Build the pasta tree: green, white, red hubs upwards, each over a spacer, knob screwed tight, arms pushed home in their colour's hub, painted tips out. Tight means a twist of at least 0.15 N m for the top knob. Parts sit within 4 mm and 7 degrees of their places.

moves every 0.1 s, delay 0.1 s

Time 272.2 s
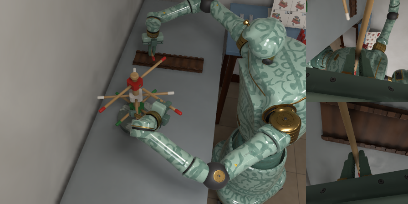C551 R492793572491599491595511528011e566724591 L512739437544538581526408529011e549741362

R484479475497458513500 L501516518506500494500
R484479475498458514500 L499512515504500496500
R484479475499458516500 L498508513503500497500
R483479475500459517500 L497505510502500498500
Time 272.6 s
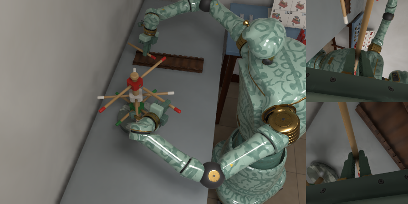C551 R485783561481596479555528579011e565721589 L512746445548528583519404522011e548749367

R483479476501460518500 L497502506
R484479476502461520500 L498500503
R485479476503461521500 L499500502
R484479475505461523500e494497495
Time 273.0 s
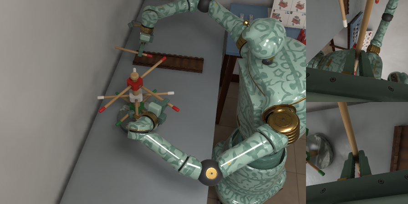C551 R477774550470590467490531594011e563721588 L510747448548526584517404520011e547750370

R484479475506463524500
R484478476506464524500
R484478476507464525500
R484479476508466527500 L500499500
